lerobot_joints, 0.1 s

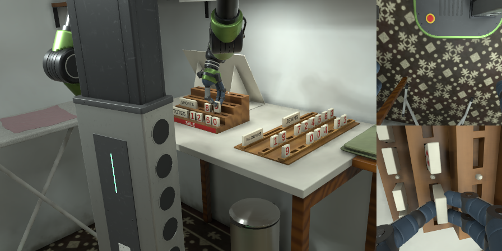R joints -36 33 52 21 -105 49, 518 123 964, 19 -4 -98, 96 -19 19, 5, tips 0 -10 144, 12 13 146, -12 13 146. L joints -4 -34 89 -1 -93 -1, 92 222 773, 2 -1 -100, -100 9 -2, 126, tips 0 75 145, 12 -74 147, -12 -74 147. Torso joints 816. Base. Camera -772 -704 1398, 75 57 -33, 59 -81 -7
{"right_j1.pos": -36.1, "right_j2.pos": 32.8, "right_j3.pos": 52.4, "right_j4.pos": 21.5, "right_j5.pos": -104.7, "right_j6.pos": 49.2, "right_grip.pos": 4, "right_thumb_x.pos": 0.0, "right_thumb_y.pos": -9.6, "right_thumb_z.pos": 144.2, "right_index_x.pos": 11.5, "right_index_y.pos": 13.1, "right_index_z.pos": 146.0, "right_middle_x.pos": -11.5, "right_middle_y.pos": 12.8, "right_middle_z.pos": 146.0, "left_j1.pos": -4.1, "left_j2.pos": -34.4, "left_j3.pos": 89.0, "left_j4.pos": -0.7, "left_j5.pos": -93.0, "left_j6.pos": -1.1, "left_grip.pos": 100, "left_thumb_x.pos": 0.0, "left_thumb_y.pos": 75.2, "left_thumb_z.pos": 145.4, "left_index_x.pos": 11.5, "left_index_y.pos": -74.1, "left_index_z.pos": 146.5, "left_middle_x.pos": -11.5, "left_middle_y.pos": -74.1, "left_middle_z.pos": 146.5, "t1.pos": 815.9, "forward.pos": 0.0, "left.pos": 0.0, "turn_left.pos": 0.0}

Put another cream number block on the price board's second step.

{"right_j1.pos": -36.5, "right_j2.pos": 32.4, "right_j3.pos": 53.0, "right_j4.pos": 21.2, "right_j5.pos": -104.5, "right_j6.pos": 49.5, "right_grip.pos": 0, "right_thumb_x.pos": 0.0, "right_thumb_y.pos": 16.5, "right_thumb_z.pos": 129.2, "right_index_x.pos": 11.5, "right_index_y.pos": -10.8, "right_index_z.pos": 134.1, "right_middle_x.pos": -11.5, "right_middle_y.pos": -12.1, "right_middle_z.pos": 133.1, "left_j1.pos": -4.1, "left_j2.pos": -34.4, "left_j3.pos": 89.0, "left_j4.pos": -0.7, "left_j5.pos": -93.0, "left_j6.pos": -1.1, "left_grip.pos": 100, "left_thumb_x.pos": 0.0, "left_thumb_y.pos": 75.2, "left_thumb_z.pos": 145.4, "left_index_x.pos": 11.5, "left_index_y.pos": -74.1, "left_index_z.pos": 146.5, "left_middle_x.pos": -11.5, "left_middle_y.pos": -74.1, "left_middle_z.pos": 146.5, "t1.pos": 815.9, "forward.pos": 0.0, "left.pos": 0.0, "turn_left.pos": 0.0}
